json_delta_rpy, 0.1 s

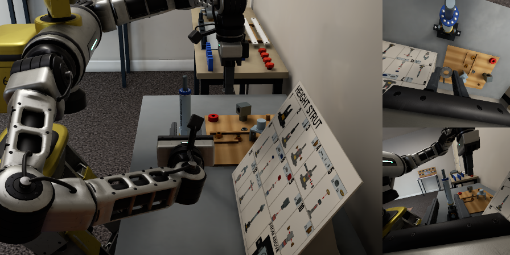R 321 -152 205, 1 100 0, 100 -1 0, 37. L 430 14 232, 1 0 -100, 1 100 0, 29. Base. Camera 308 -1038 669, 3 89 -46, 100 -3 0

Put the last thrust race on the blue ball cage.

{"left": {"position": {"x": -20.2, "y": -4.7, "z": 15.7}, "grip": 0.00}}
